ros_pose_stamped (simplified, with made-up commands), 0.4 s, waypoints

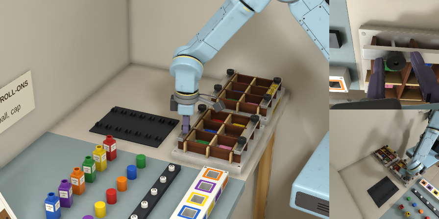R 498 211 80, 0 0 -100, 42 -91 0, 35. Camera -123 1366 855, 45 -75 -48, -86 -52 1
pose: {position: {x: 0.4977, y: 0.2110, z: 0.0802}, orientation: {x: 0.976, y: 0.216, z: 0.000, w: 0.000}}
gripper: {position: 0.0346}

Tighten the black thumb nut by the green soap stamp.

pose: {position: {x: 0.4887, y: 0.1991, z: 0.0798}, orientation: {x: 0.768, y: 0.640, z: 0.000, w: 0.001}}
